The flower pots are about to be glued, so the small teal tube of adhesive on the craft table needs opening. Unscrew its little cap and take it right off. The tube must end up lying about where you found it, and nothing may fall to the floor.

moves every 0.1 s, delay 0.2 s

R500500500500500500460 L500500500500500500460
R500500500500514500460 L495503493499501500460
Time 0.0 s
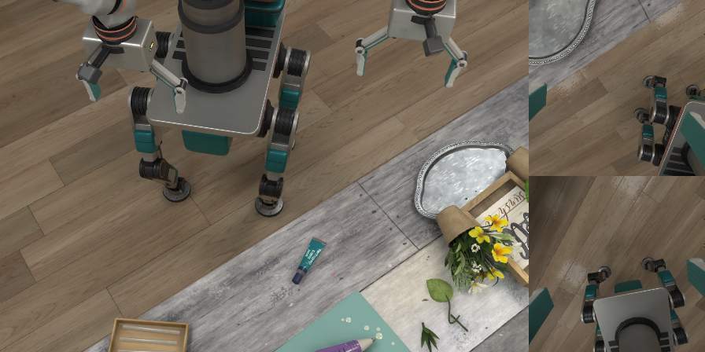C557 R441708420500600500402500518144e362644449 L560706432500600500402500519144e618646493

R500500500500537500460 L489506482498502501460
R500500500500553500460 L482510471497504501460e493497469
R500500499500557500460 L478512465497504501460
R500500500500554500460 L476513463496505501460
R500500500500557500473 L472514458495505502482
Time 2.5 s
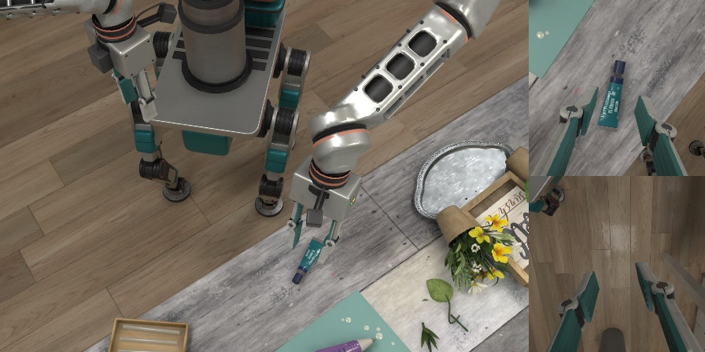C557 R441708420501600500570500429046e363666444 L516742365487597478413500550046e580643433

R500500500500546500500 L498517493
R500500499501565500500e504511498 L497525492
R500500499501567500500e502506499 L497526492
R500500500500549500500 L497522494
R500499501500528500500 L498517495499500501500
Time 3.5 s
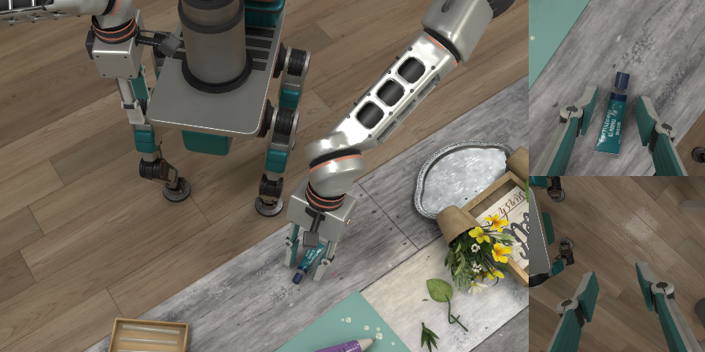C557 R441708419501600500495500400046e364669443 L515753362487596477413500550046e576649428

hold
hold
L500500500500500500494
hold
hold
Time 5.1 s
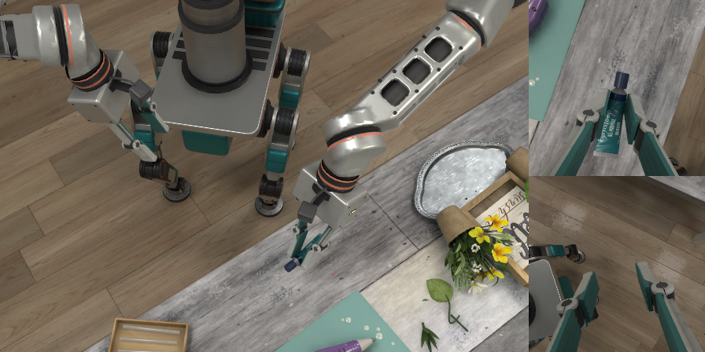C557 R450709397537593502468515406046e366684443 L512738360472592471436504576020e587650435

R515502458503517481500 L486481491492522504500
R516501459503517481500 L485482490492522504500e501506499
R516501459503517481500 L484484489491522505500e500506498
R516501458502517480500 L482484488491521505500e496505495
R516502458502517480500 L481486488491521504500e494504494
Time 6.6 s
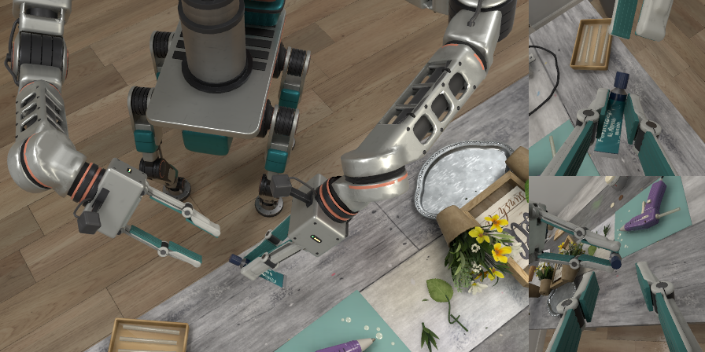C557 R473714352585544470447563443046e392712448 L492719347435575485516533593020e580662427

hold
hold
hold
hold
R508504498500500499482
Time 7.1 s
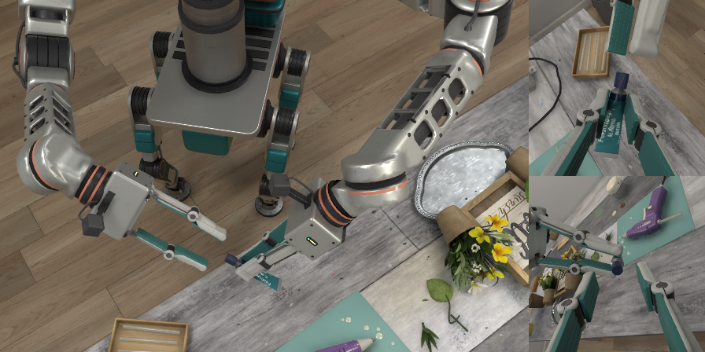C557 R473714352585542468447563444046e393713448 L491719347434574485518534592020e579663427

R514507495
R518510493
R516508493499500499500
R510505496 L500499500
hold
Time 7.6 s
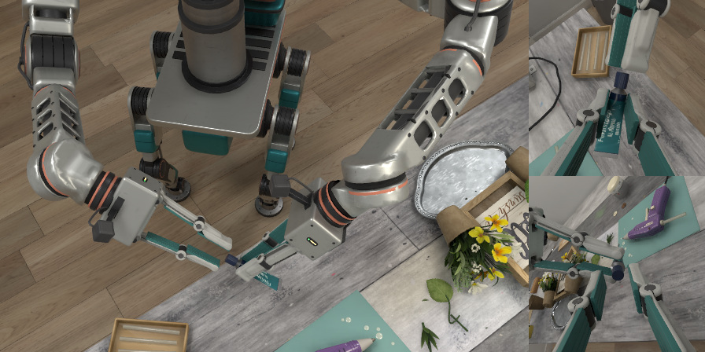C557 R478716350585541469448564443028e397712448 L491719347434574485518534592020e579663427

hold
R501501500500501500481
hold
hold
R500500500
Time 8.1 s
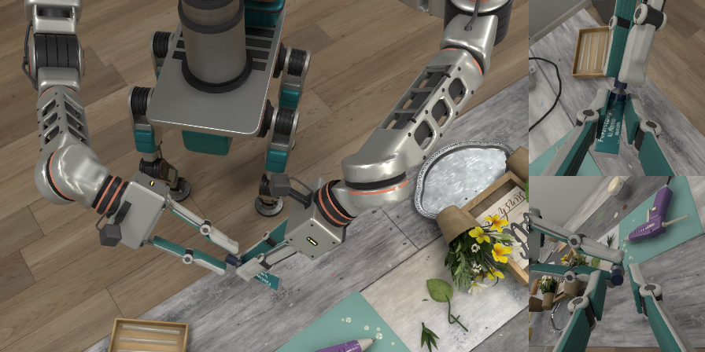C557 R479717350585541468448564443015e398712448 L491719347434574485518534592020e579663427

R500500500497498501500
R499500500480490507500
R499500500461481514495
R500500500446474520500e493497498
R500499500440471523500
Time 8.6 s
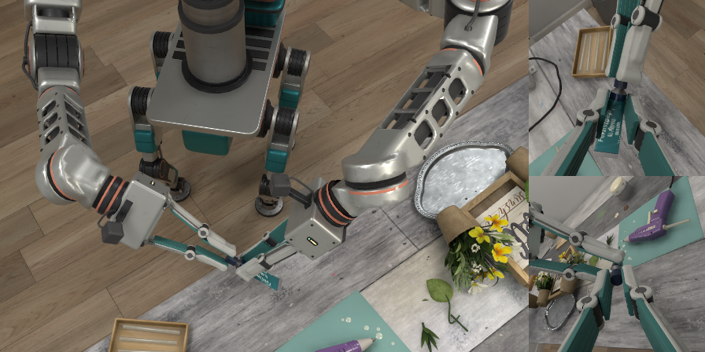C557 R479717350586540468450550429013e397712448 L491719347434574485518534592020e579663427

R500499500438471523500
R500499500437470523500
R499500500437470523500
R499500500437470523500
R499500500437471523500
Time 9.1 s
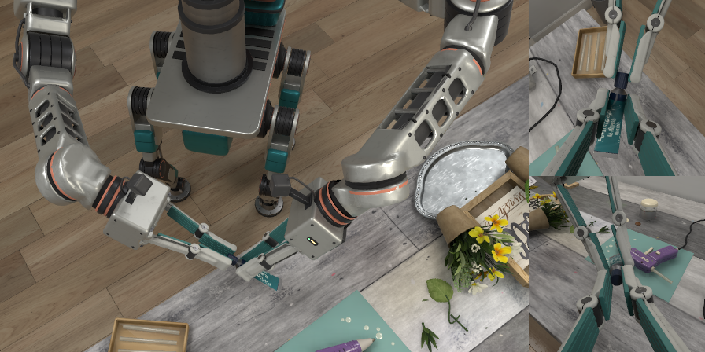C557 R479717350586541468485461409013e393710447 L491719347434574485518534592020e579663427

R499500500438471523500e494497499
R499500500438470523500
R500500499438470523500
R500500499437470523500
R500500499437470522500
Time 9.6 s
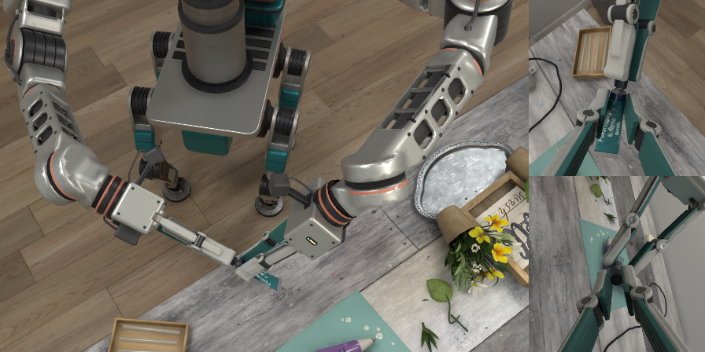C557 R479717350586541469536409477013e390707446 L491719347434574485518534592020e579663427

R499500500437470522500
R499500500437470522500
R500500500437470523500
R500499500437470523500e496499499
R500499500437470523500
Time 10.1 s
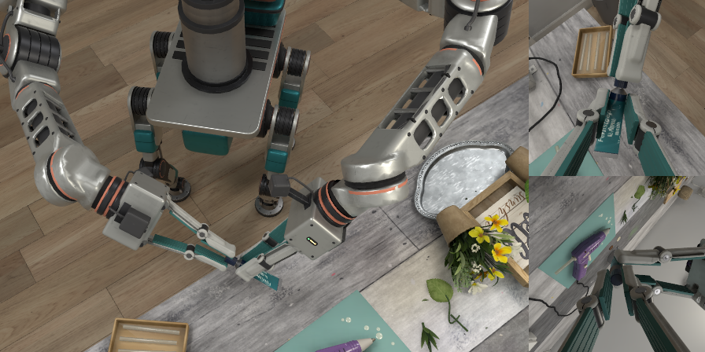C557 R479717350585541468551447568013e387705445 L491719347435574485518534592020e579663427

R500500500437470522500
R499500500437470522500
R499500500438470523500
R500499500438470523500
R500500500438470523500
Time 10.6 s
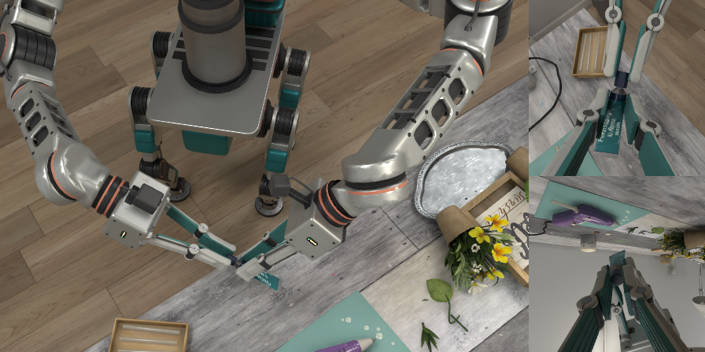C557 R479717350585541468517538591013e385705445 L491719347435574485518534592020e579663427

R500500500437470523500
R500500500440471522514
R499500500457479516509
hold
R500500500492496503500
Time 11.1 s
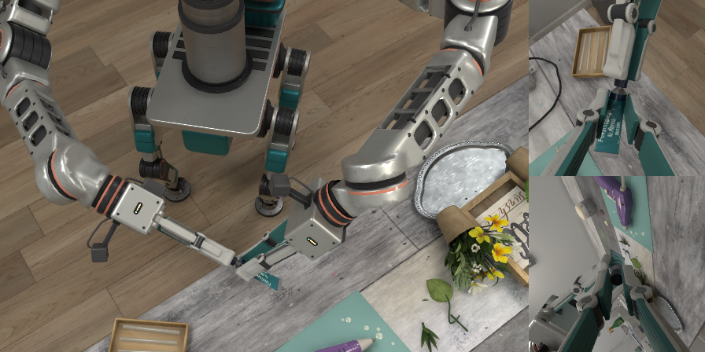C557 R479717350585541468468590530013e384703444 L491719347434574485518534592020e579663427

R500500500501501500500
R500500500519509493500e504503501
R500500500539519486500
R501500500555526480500
R500501500561529478500
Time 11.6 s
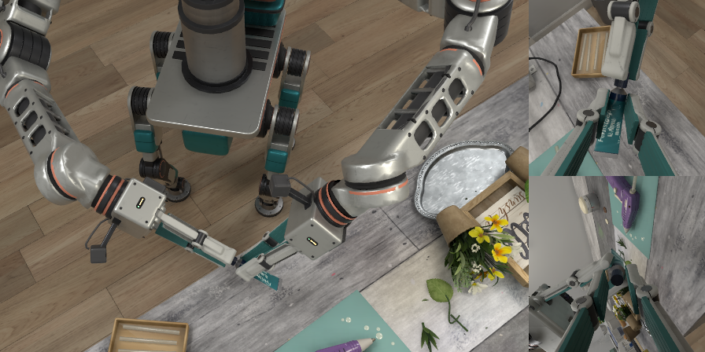C557 R479717350585541468473588540022e384703444 L491719347434574485518534592020e579663427

R500500500562530477500
R500500500562530477500
R500499500562530477500e505506502
R500500500563530477500
R500501500563530477500
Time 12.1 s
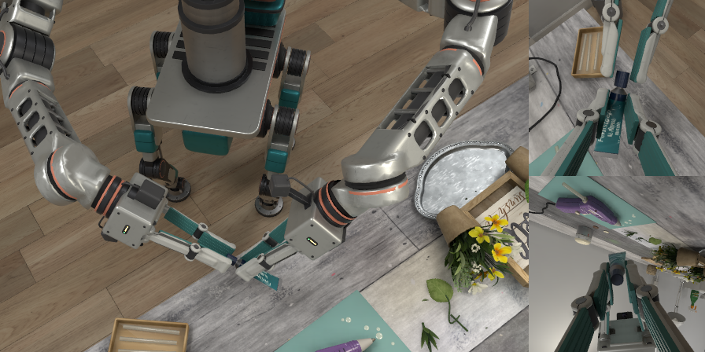C557 R479716350585541468523525594022e386704445 L491719347434574485518534592020e579663427

R500501500563530477500
R500500500562530477500
R500500500562530477500
R500500500563530477500
R500499500563530478500e507505502
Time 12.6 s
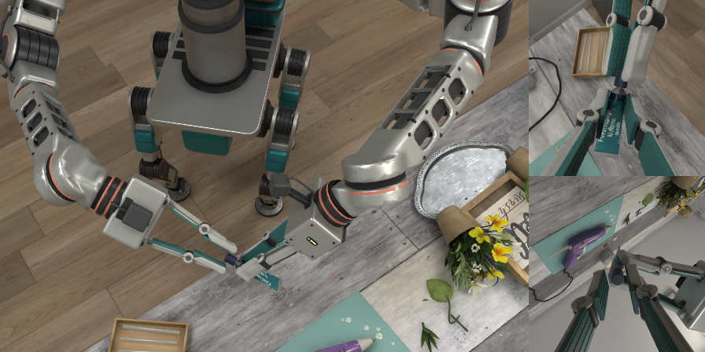C557 R479717350586541468551436558022e388706445 L491719347434574485518534592020e579663427

R500500500563530478500
R501500500563530478500
R500500500563531477500
R500500500563531477500
R500500500562530477500
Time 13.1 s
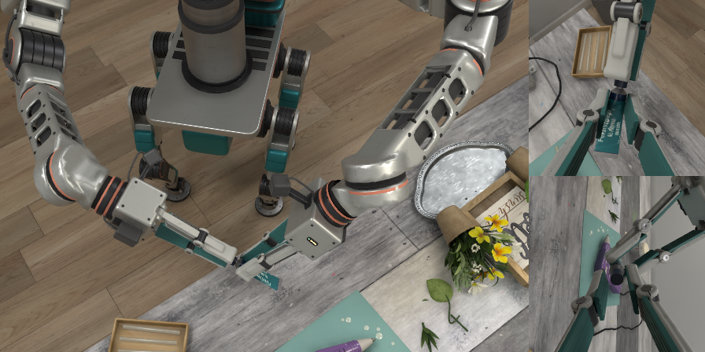C557 R479717350586541469529411464022e390708446 L491719347434574485518534592020e579663427

R500500500562530477500
R500500500562530477500e511505503
R500500500563530477500
R500499500563530477500
R501500500560528478500
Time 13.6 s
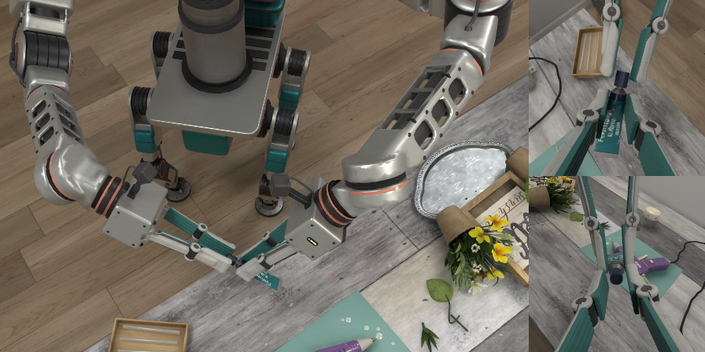C557 R479717350586541468477474406022e393710447 L491719347434574485518534592020e579663427

R500501500543521484500
hold
R500500500508504497500
R500499500502501500487
hold
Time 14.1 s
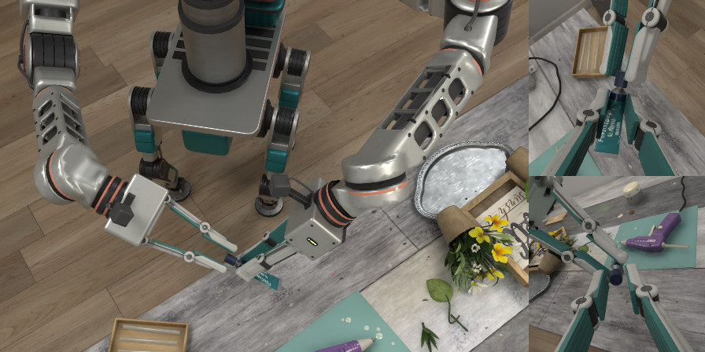C557 R479717350585541468454532417022e396711448 L491719347434574485518534592020e579663427

hold
R500500500
R500500500500500500494
hold
L500500500500500500515
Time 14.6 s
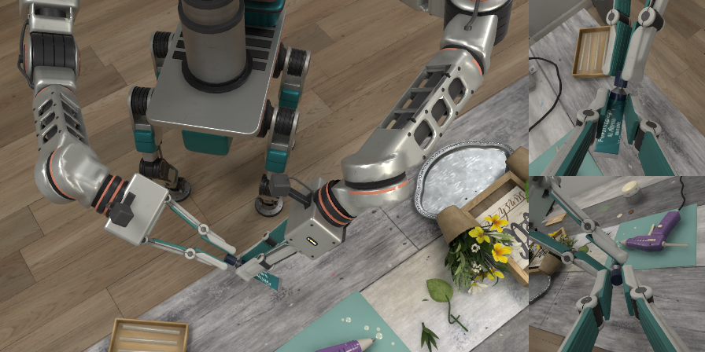C557 R479717350585541468453532418013e396711448 L491719347434574485517534592020e579663427

hold
L500500500
R500500500500499500504 L500500500500500500491
hold
hold
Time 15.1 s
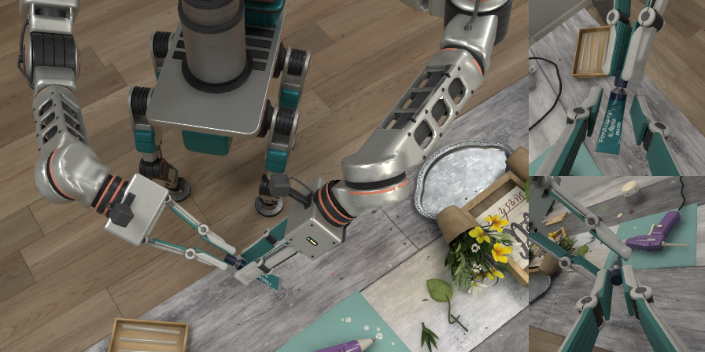C557 R479717350585541468453532418013e396711448 L491719347434574485517534592035e579663427

hold
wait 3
L500500500500500500493
hold
hold
hold
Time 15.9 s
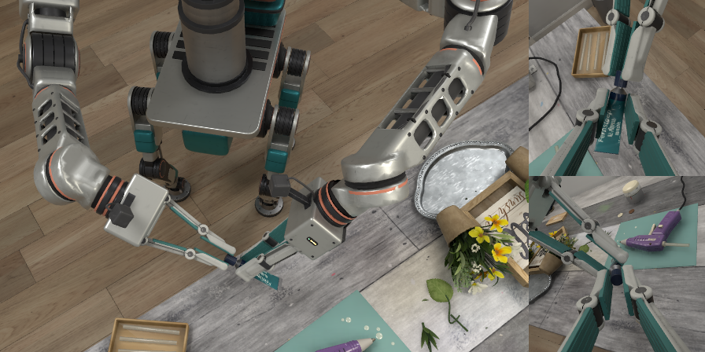C557 R479717350585541468454532417013e396711447 L491719347435574485517534592020e579663427

L500500500500501500515
hold
hold
L500500500500500500491
hold
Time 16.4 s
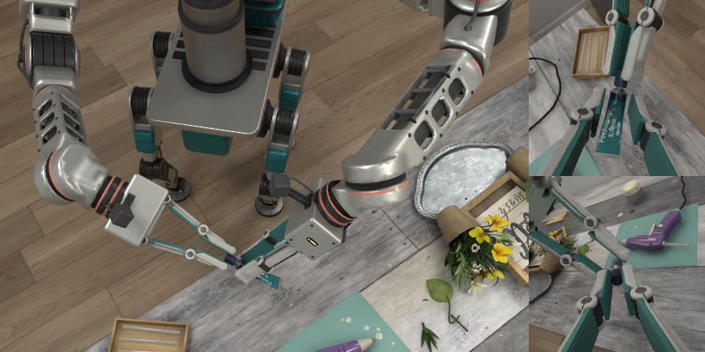C557 R479717350585541468454532417013e396711447 L491719347434574486518534592035e579663427

hold
hold
hold
L500500500500500500497
hold
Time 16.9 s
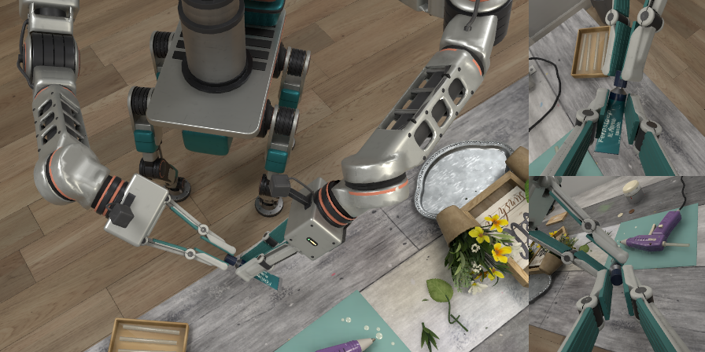C557 R479717350585541468454532417013e396711447 L491719347434574486518534592021e579663427

L500500500500500500496
L500500500500500500509
L500500500500500500490
hold
hold
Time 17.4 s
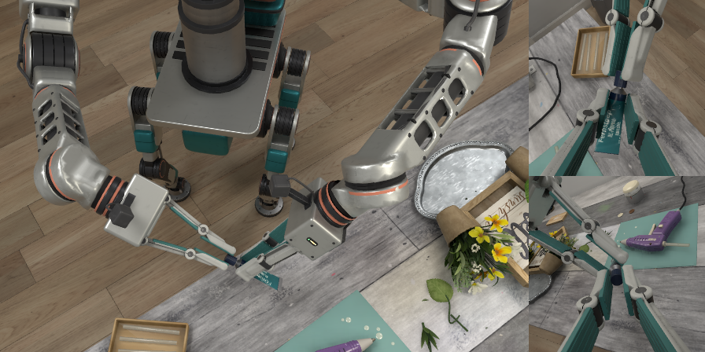C557 R479717350585541468454532417013e396711447 L491719347434574486518534592020e579663427

L500500500500500500509
hold
hold
hold
hold
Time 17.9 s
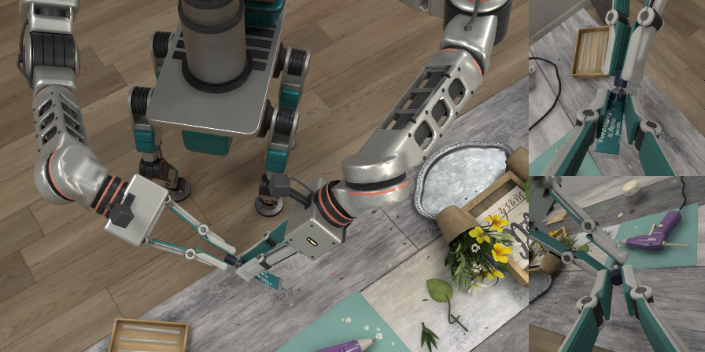C557 R479717350585541468454532417013e396711447 L491719347434574486518534592021e579663427

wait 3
R500500500480491507500
R500500500460481514500
R500500500444473520500
R500500500439471522500
R500500500438470523500e493497498
R500500500438470523500
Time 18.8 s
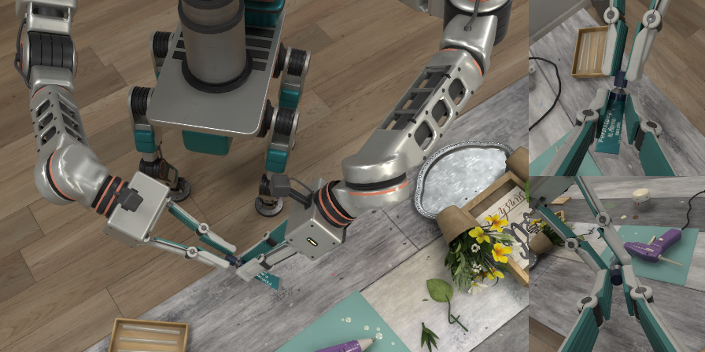C557 R479717350586541468471488405013e393710447 L491719347434574486518534592021e579663427

R499500500438470523500
R499500500438470523500
R499500500437470523500
R500500500437470523500
R500501500437470523500
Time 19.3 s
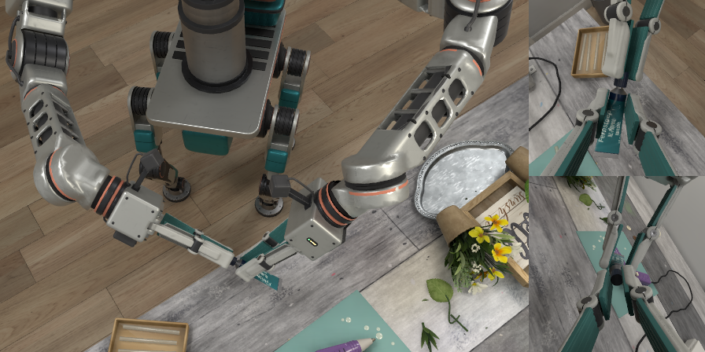C557 R479717350586541469522416450013e390708446 L491719347434574486518534592021e579663427

R499500500438470523500
R499500500438470523500e497496499
R499500499438470523500
R500501499437470523500
R500501499437470523500
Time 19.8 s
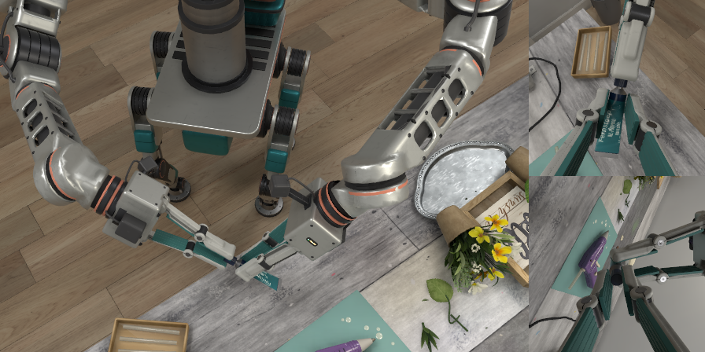C557 R479717350586541469552427544013e388706445 L491719347434574486518534592021e579663427

R499500500437470523500
R499500500437470523500
R499500500437470523500
R500500500437470523500
R500500499437470523500
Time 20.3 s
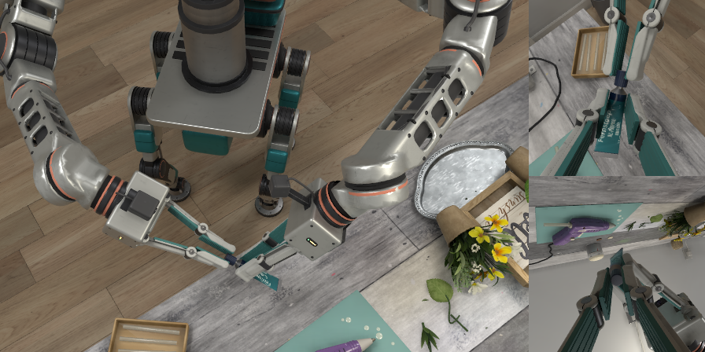C557 R479717350585542469530510595013e385704445 L491719347434574486518534592021e579663427

R500500499437470523500e498500500
R500499499437470523500
R499500500441471521500
R499499501458479515500
R497499501477489508500
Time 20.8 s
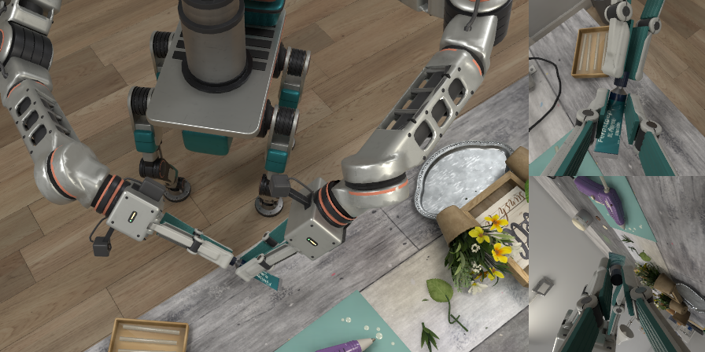C557 R479717350585541468479583551013e384703444 L491719347435574486518534592021e579663427

R498499501
R499500501498499501500
hold
R500500500
hold
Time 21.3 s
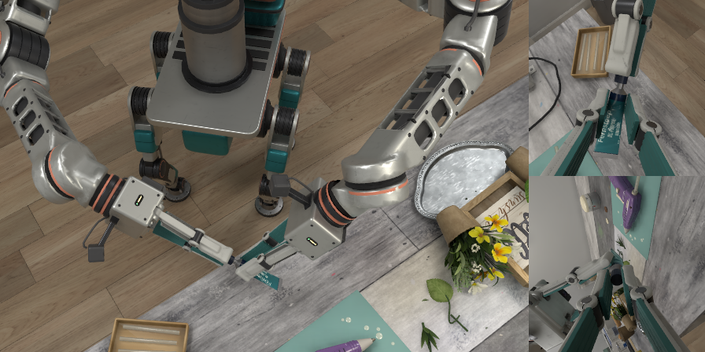C557 R478716350585541468465591522013e383703444 L491719347434574486518534592021e579663427

hold
R495498502
R490495504 L501501500500499500500
R485493506 L506504504503493499500
R484493506503501499500 L512508507505486497500
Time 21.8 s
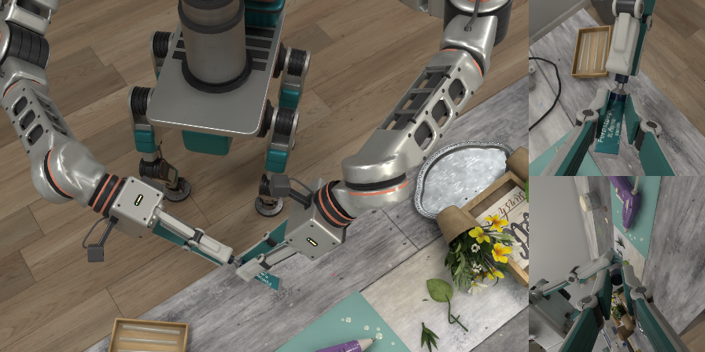C557 R477716350585541468464591522013e382703445 L491719347434574486518534592021e579663427

R489495505520509493500 L517512511508480496500
R495498502537518487500 L519513512509478496500
R501507500541521486500 L520514513509478496500
R505517498534519489500 L520514512509478496500
R507524497525516493500 L520514513509478496500
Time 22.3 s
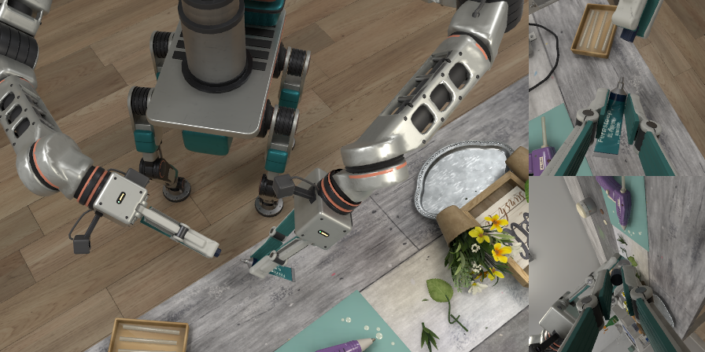C557 R473714352585542468479582553013e377704445 L497723351442579478495524597021e585658432

R508527496521514495500 L519513513509477495500
R508527496520514496500e513510503 L519514513509477495500
R507528496520514496500 L519514512509477495500
R507527497520515496500 L518516511510478496500e497485503
R507527497520515496500 L517517511510478496500e495486501
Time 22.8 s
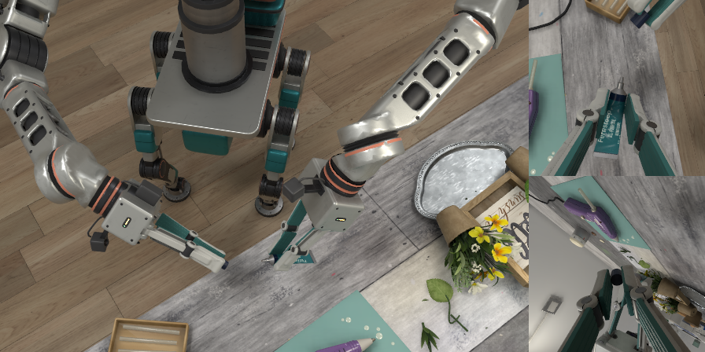C557 R476725351582546465500561580013e382708446 L505729356456585471465513593021e587650436

R507528497520515496500 L516519510510478496500
R507528497520515496500 L515521510509477495500
R507527497519515495500 L513522508509477495500
R507526497519516495500 L511522507509477495500
R506528497518516495500 L509524506509478495500
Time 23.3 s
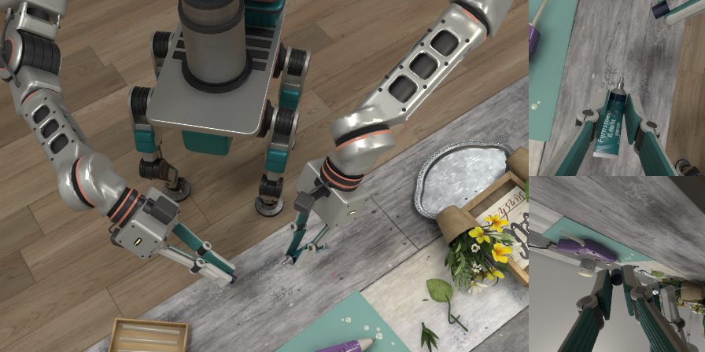C557 R479736349577551462521535591013e387711447 L512737360470591471438505578021e584644435

R506528497518516495500 L508525504509478495500e477495487
R504528498518517495500 L505526503509478496500e481504486
R504527499517516495500 L503526502508480496500e486513486
R502526500514513496500 L502525502506486497500e492518488
R501522499509508497500 L501522501e497516492
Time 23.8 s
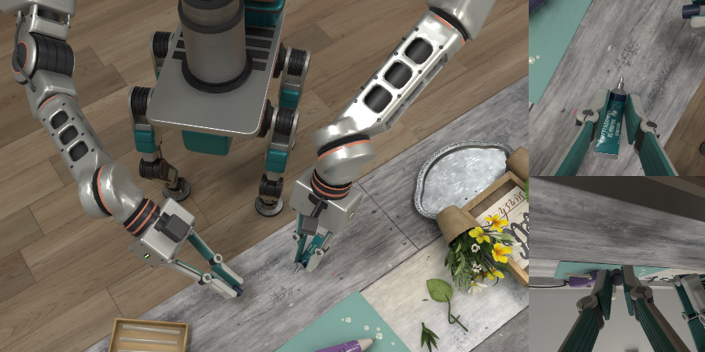C557 R481747348572556459544509589013e392713448 L515747362484596476417500555021e575642430

R500513499 L500514500
R500507500502502500500
hold
hold
hold
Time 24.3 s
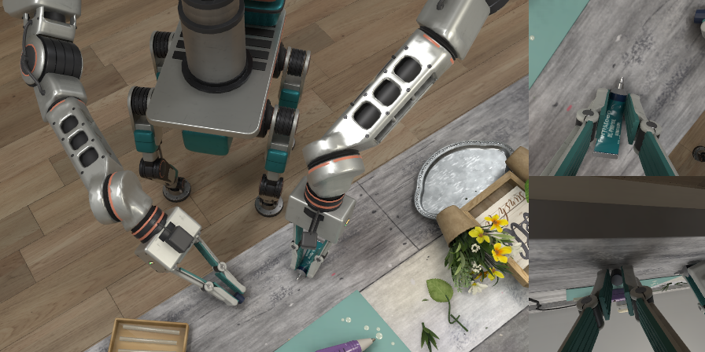C557 R481753348570557458551500586013e394715449 L515753362488597478413500550021e574647428

hold
R500500500500500500514 L500500500500500500525
R500500500500500500510
hold
hold
hold
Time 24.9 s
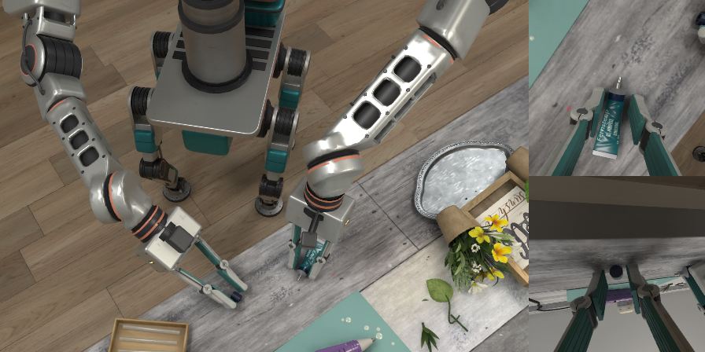C557 R481753348570558458551500586025e394715449 L515753362488597478413500550046e574647428

hold
L500494500
L500483500
R497494502500500500522 L500470500
R492484505 L500458500
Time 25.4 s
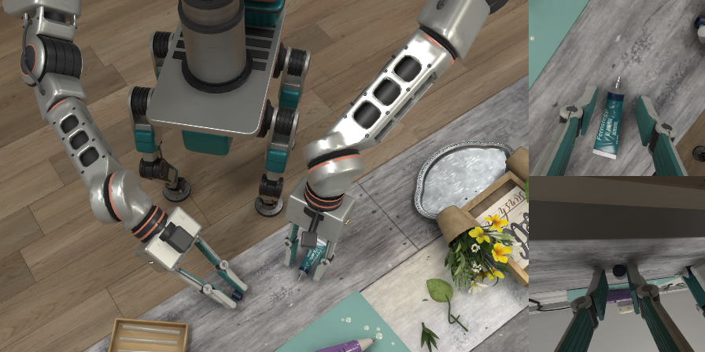C557 R481753348570558458551500586023e394715449 L515751362488597478413500550046e574646428

R486472508 L500452500
R482463511 L500451500
R479458512 L500455501
R479457513e468493500 L500460500
R480459512e472492500 L500470500
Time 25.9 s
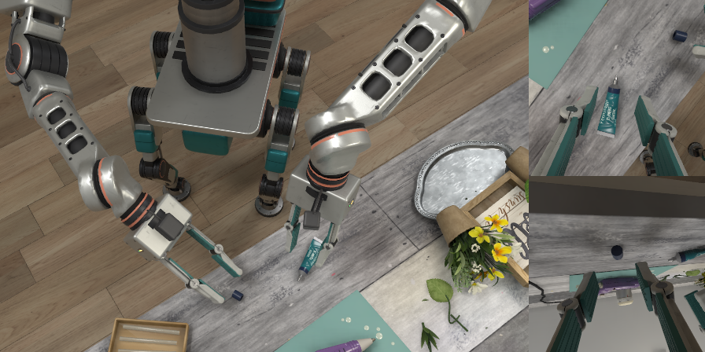C557 R476743351570558458551500586045e384714449 L515733362487597477413500550046e576637433

R482463511
R486472508 L500493500
hold
R497493502
hold
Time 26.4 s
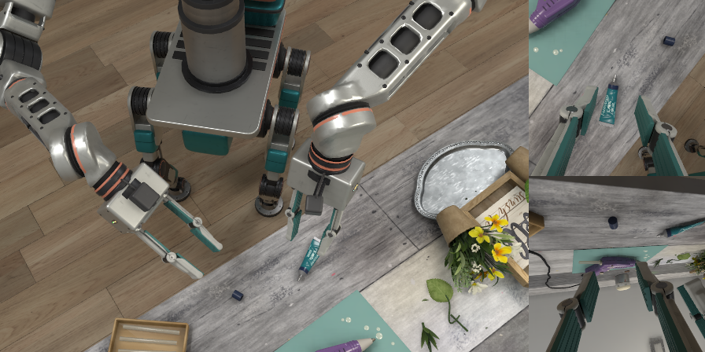C557 R469729355570558458551500586045e375711449 L515725362487597478413500550046e576634435

hold
hold
hold
hold
hold
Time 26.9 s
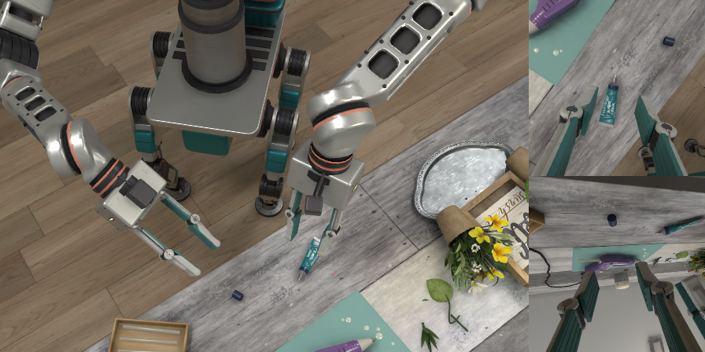C557 R469728356570558458551500586045e375711449 L515725362488597478413500550046e576634435

R500500500
hold
hold
hold
hold
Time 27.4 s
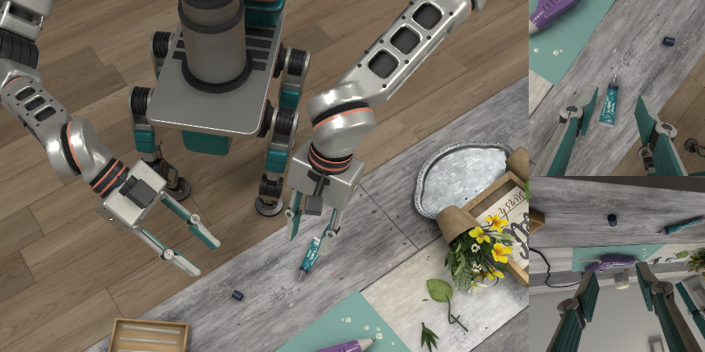C557 R469728356570558458551500586045e375711449 L515725362488597478413500550046e576634435

done
